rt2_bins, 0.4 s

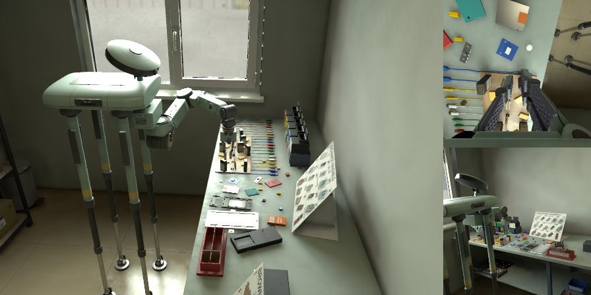R 564 79 901, 0 0 -100, -100 -6 0, 15. Base. Camera 639 -1603 1809, -6 89 -46, 100 6 0

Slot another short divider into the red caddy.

0 128 202 120 127 128 146 223 128 128 128
